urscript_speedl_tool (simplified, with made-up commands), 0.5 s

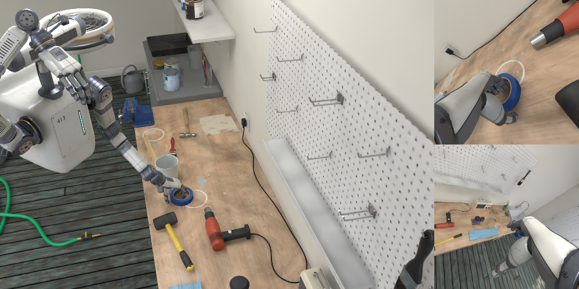R -422 621 1092, 0 100 0, 85 0 -53, 96, tips 15 -12 123, 21 106 124, 4 106 125, -13 107 122, -28 104 102. L -237 1456 1514, 0 100 1, -90 0 -44, 60, tips 15 -9 125, 21 -85 125, 4 -84 125, -12 -85 122, -27 -87 109. Camera 1481, -2 60 80, 100 3 0

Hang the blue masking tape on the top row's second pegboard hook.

right: speedl(in_tool([0.000, 0.000, 0.000, 0.00, 0.00, 0.00]), a=5)
right: rq_move(0)
right: set_thumb([0.000, 0.000, 0.000])
right: set_index([0.000, 0.000, 0.000])
right: set_middle([0.000, 0.000, 0.000])
right: set_ring([0.000, 0.000, 0.000])
right: set_little([0.000, 0.000, 0.000])
left: speedl(in_tool([0.000, 0.000, 0.022, 0.00, 0.00, 0.00]), a=5)
left: rq_move(94)
left: set_thumb([0.000, 0.000, 0.000])
left: set_index([0.000, 0.000, 0.000])
left: set_middle([0.000, 0.000, 0.000])
left: set_ring([0.000, 0.000, 0.000])
left: set_little([0.000, 0.000, 0.000])
